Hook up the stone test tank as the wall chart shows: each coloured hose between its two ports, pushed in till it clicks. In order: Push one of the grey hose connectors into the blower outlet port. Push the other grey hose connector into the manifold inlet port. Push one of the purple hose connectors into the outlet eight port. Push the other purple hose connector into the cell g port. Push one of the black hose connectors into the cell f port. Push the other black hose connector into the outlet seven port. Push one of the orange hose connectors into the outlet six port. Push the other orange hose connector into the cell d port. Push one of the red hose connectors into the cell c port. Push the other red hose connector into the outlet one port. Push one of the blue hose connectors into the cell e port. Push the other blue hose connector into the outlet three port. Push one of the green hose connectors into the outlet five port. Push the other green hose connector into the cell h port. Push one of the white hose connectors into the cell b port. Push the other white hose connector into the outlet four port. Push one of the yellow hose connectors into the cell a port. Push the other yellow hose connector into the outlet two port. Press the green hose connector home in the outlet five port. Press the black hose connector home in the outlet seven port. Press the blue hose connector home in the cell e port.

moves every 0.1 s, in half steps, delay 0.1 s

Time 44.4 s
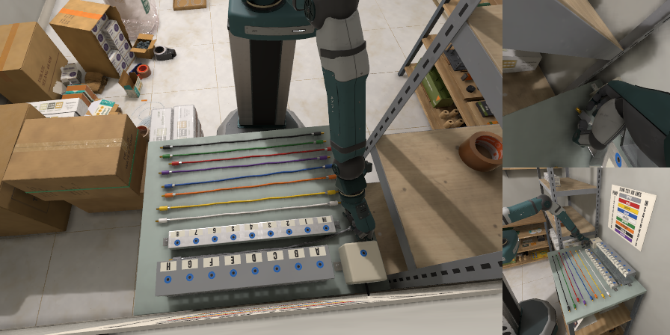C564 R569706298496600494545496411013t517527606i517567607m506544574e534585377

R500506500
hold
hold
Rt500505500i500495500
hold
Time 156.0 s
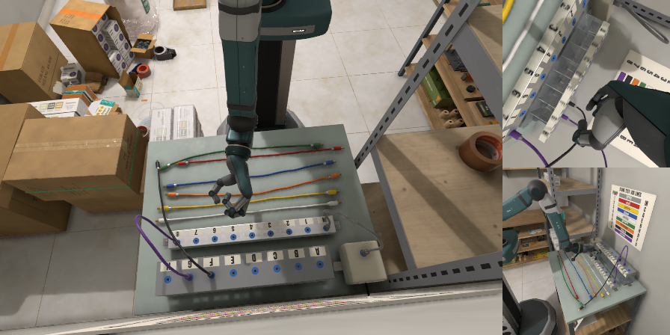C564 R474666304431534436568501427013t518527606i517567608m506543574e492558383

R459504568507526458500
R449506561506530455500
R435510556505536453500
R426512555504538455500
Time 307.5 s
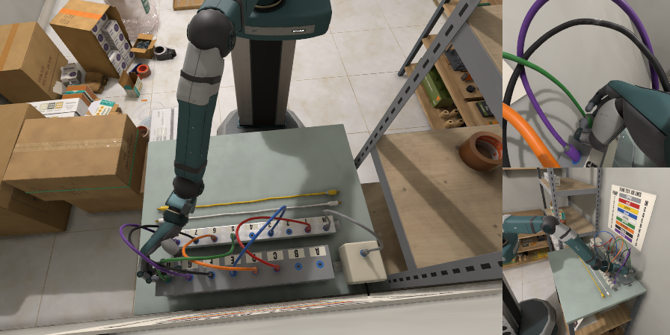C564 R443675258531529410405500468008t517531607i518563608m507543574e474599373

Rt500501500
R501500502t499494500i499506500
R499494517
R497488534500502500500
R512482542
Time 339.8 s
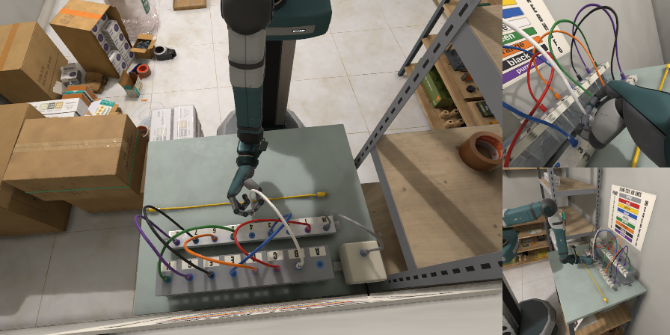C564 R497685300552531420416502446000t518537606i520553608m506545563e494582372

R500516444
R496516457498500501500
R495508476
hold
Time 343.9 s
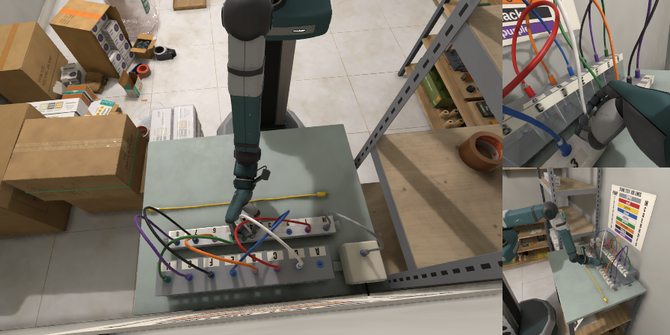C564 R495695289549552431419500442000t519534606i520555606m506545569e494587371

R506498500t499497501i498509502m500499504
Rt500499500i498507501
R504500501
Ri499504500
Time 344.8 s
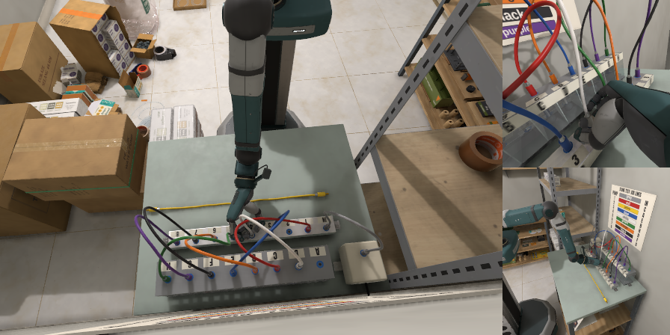C564 R495694290550553431419500442008t518531606i517565608m506543574e494585371

R494462566504502499500i499502500
R509460568506500498500i500499500
R525464566506496500500i500497500
R540470565512488511500
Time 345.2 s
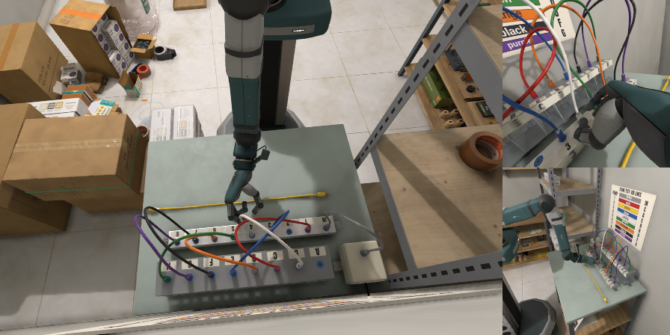C564 R495688302549554431418502443009t518531606i517566608m506543574e494575374

R548476565516478525500i500498500
R558482564518468534500
R567488560521462538500
R571490552519460538500t500499500
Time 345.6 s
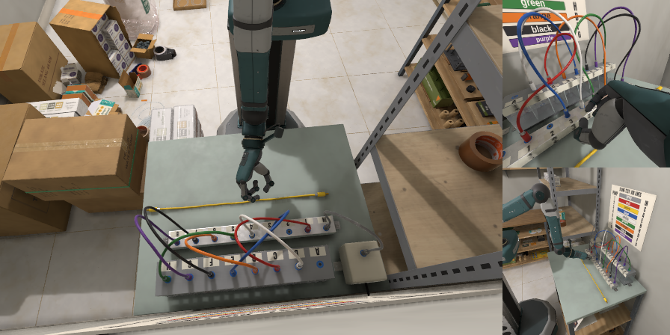C564 R506683318548571448430495429007t518531606i518564608m506543574e500561380

R574490545519456536500
R577490534517454537500
R581490520516454535500
R583492507514452533500
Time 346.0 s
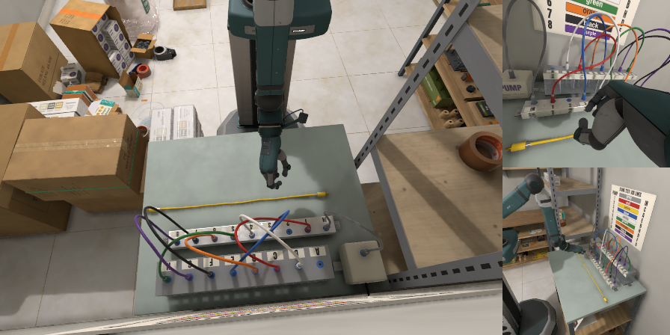C564 R518682327540586469454490412008t518530606i518564608m506543574e507554385

R584492494514452533500
R578500488512452534500
R569510486511454530500
R557534488508468521500
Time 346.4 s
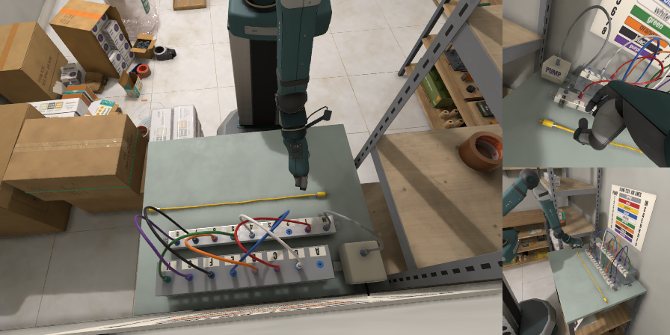C564 R534681327524597490490492401008t518530606i518564608m506543574e515550389

R546556487505480509500
R528572490
R514572492
R505546496
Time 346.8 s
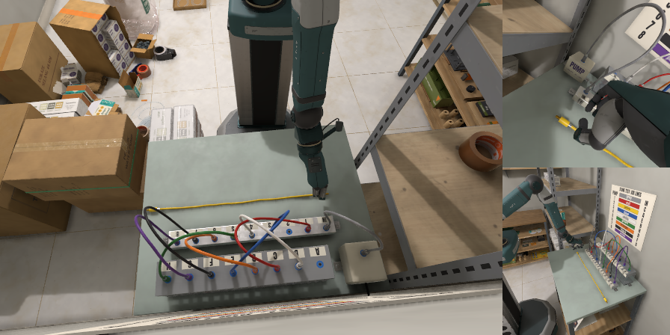C564 R543692324515599498508497400008t518530606i518564608m506543574e521559384

R500516500498500501500
hold
hold
R499500498500500500500
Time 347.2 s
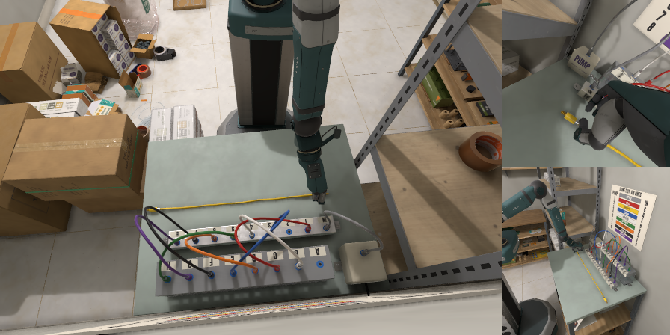C564 R543698324515599497508496400008t518530606i518564608m506543574e522564381

hold
hold
hold
R500516500
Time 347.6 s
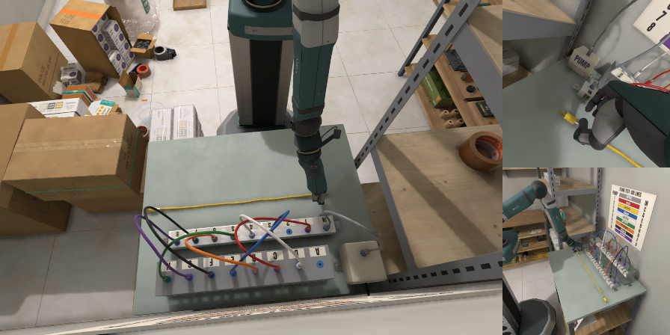C564 R543698324515599497508496400008t518530606i518564608m506543574e522564381

R501532502
R501534502
R500528500
R500526500
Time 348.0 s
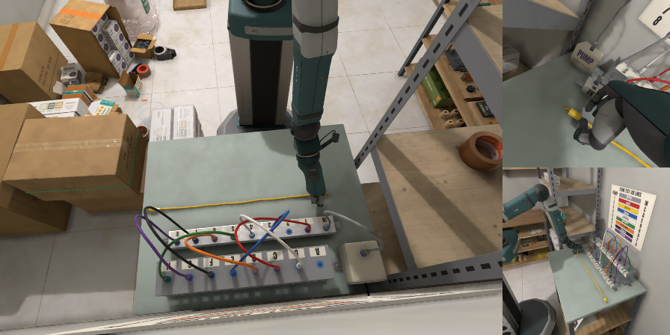C564 R544704324515599497508496400008t518530606i518564608m506543574e523568379

R500524500
R500516500
hold
R498502501
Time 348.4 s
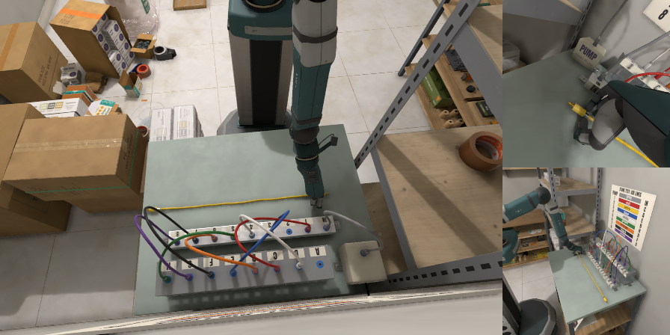C564 R543707324515599497508496400008t518530606i518564608m506543574e523572377

Rt500500501
Rt500504501i501495500
hold
Rt500504500i501495500
Ri500495500
Rt499502500i500495500
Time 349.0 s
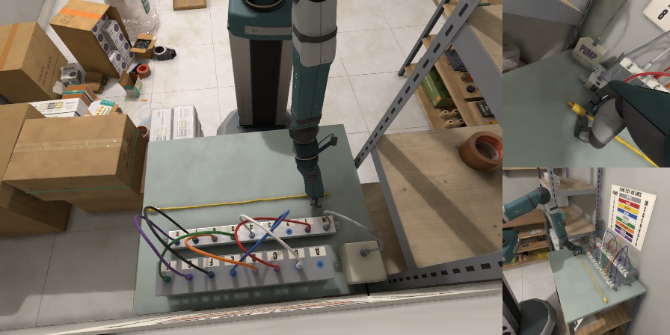C564 R543707324515599497508496400002t518534606i519559608m506543574e523572377

Ri500495500
Rt500499500i501498499
Rt501506497i502493496m500500498
Rt501511494i502489493m500500497
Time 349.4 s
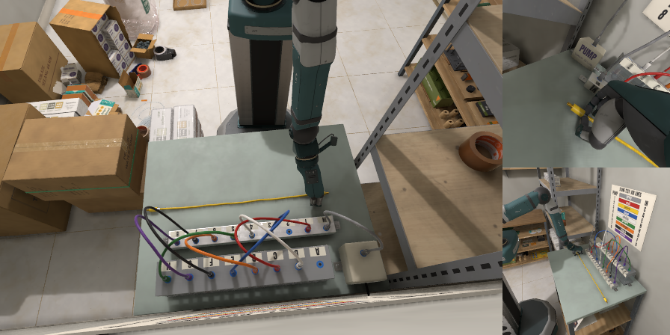C564 R543707324515599497508496400000t518535606i519555609m506543574e523572377

Rt501513494i502488492m500500497
Rt501509496i500491495m500500497
Rt500505498i498495497m500500497
Rm500500497
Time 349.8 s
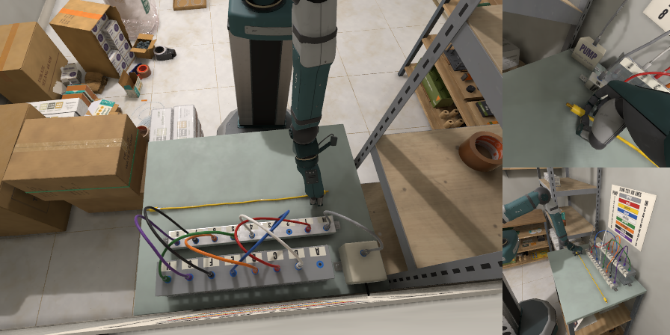C564 R543708324515599497508496400000t518536605i520553607m506543571e523573377

Ri501494497m500500497
Rm500500497
R500498500
R500482500m500500497
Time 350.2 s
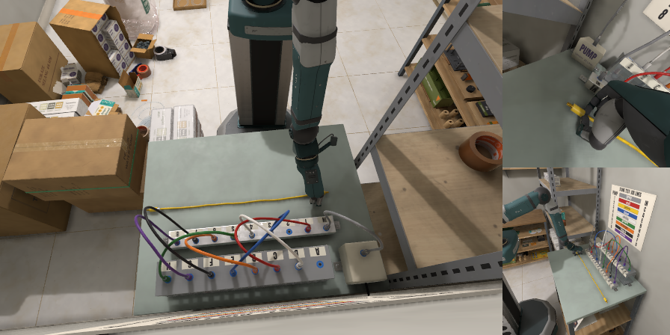C564 R543708324515599497508496400000t517536605i519554608m507544567e523573377

R500464500
R500454500498498501500
R498454501497494503500m500501499
R496456501487482514500
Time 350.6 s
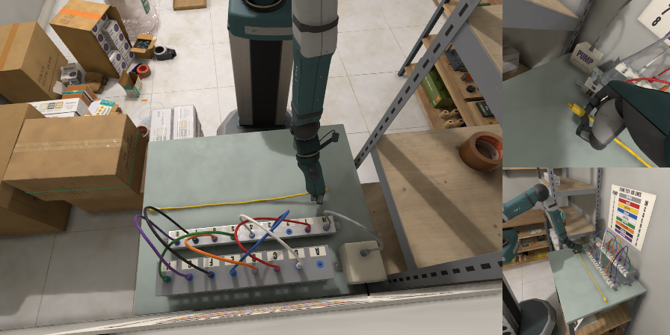C564 R543700324514599496509495401000t517536606i519554608m507544564e522565380

R496458501478468523500
R497458503472460531500
R495458504470460534500
R492458502470464534500
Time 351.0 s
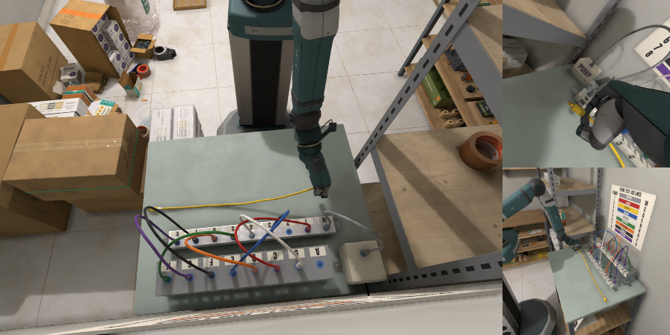C564 R542692324501599484530484406000t517536606i519554608m507544563e522560383

R492458500470466534500
R489460497471466536500
R488460493469468538500
R483462492468470539500
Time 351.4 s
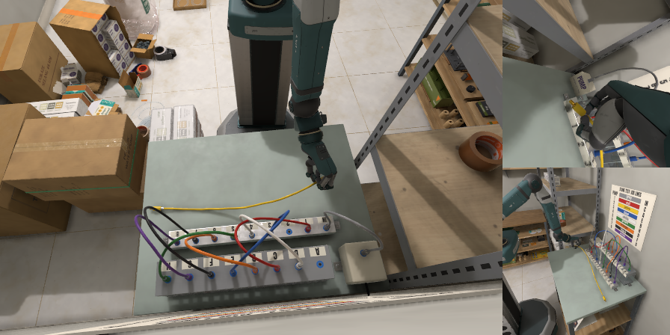C564 R539683323484591461558477422000t517536606i519554608m507544563e522555386

R480464489468472539500
R479468485468476541500
R476470482467478543500
R476472476467480545500
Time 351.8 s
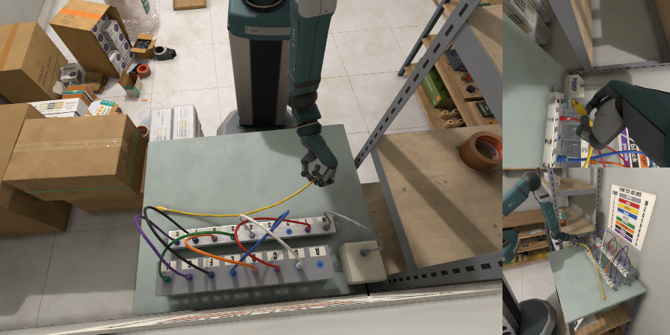C564 R535674320470572437579481441000t517536606i519554608m507544563e521553387

R479476471467482545500
R483480463469484542500
R488482453473488537500
R495486439481494522500
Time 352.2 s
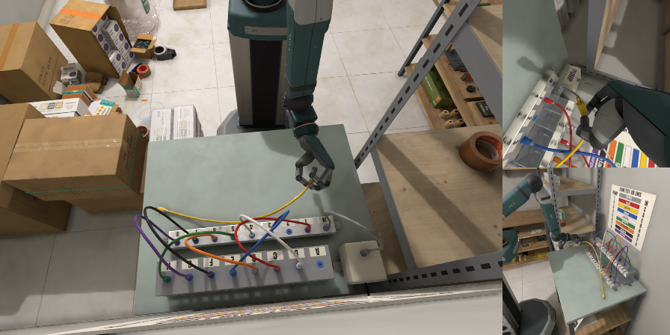C564 R531668313461543419590497456000t517536606i519554608m507544563e520556385

R502490429490500507500
R509496422496502499500t501506497i501493496
R512498421498502499500t501508497i502492496
R515500423498500499500t501509496i502491495
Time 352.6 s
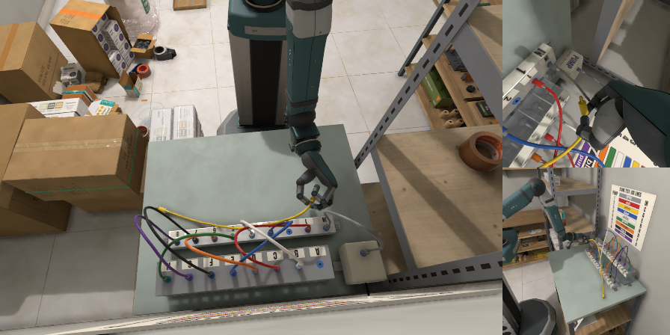C564 R531665296459531414590502457000t517536606i519554608m507544563e519562381

R517502424496500499500t501510495i502490494
R516504427498500499500t501511494i501488492
R513502432t502512494i501487492
R512502434
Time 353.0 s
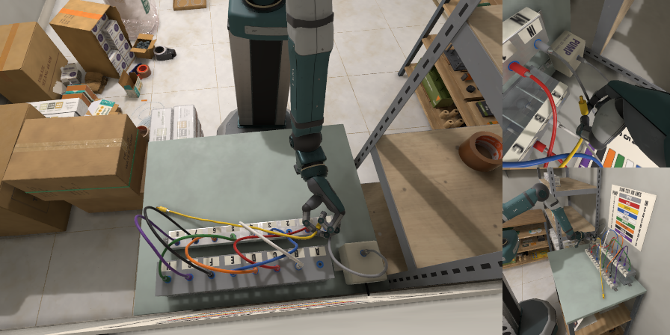C564 R533666281458529414590500456000t517536605i519553608m507544563e519568378

R510502435500500500500m500501499
R510508443t502513494
R510512455
R506508477499500498500
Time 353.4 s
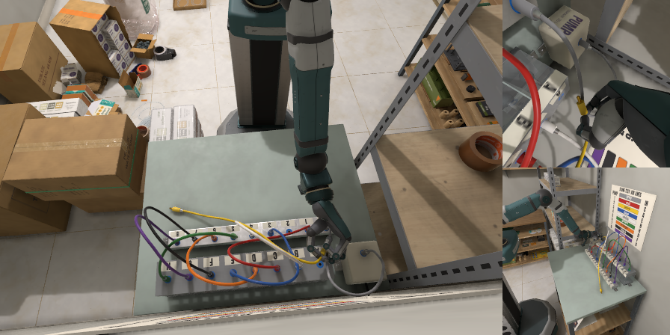C564 R534667267458529414590500456000t517536605i519553608m507545562e519576375

Rt501509496i502490494
R502498501t501506498i501493496
hold
R502500499
